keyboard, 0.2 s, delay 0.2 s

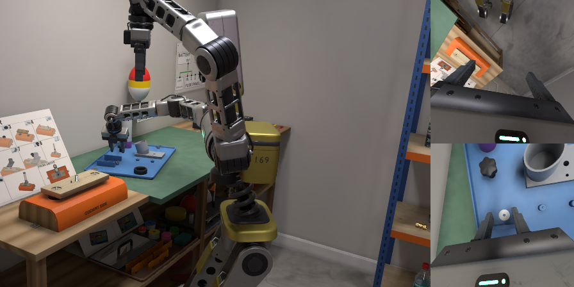R -402 645 2037, 3 89 45, 100 0 -7, 40. L -192 182 1270, 0 100 0, 10 0 -100, 110. Base. Camera 696, 2 28 96, 100 -7 0

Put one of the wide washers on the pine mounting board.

R> d1 f9 w1
